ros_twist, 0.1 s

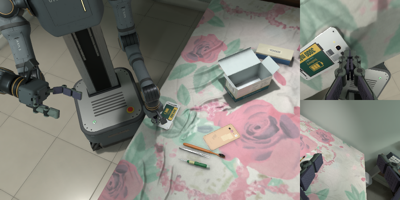R 634 -60 560, 63 76 -13, 71 -50 50, 106. L 462 201 26, 1 0 -100, 23 -97 0, 0. Camera 1153 73 1204, -57 10 -82, 32 94 -11

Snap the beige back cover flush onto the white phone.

right_twist: {linear: {x: 0.000, y: 0.000, z: 0.000}, angular: {x: 0.00, y: 0.00, z: 0.00}}
right_gripper: {position: 0.106}
left_twist: {linear: {x: 0.000, y: 0.000, z: 0.024}, angular: {x: 0.00, y: 0.00, z: 0.20}}
left_gripper: {position: 0.000}
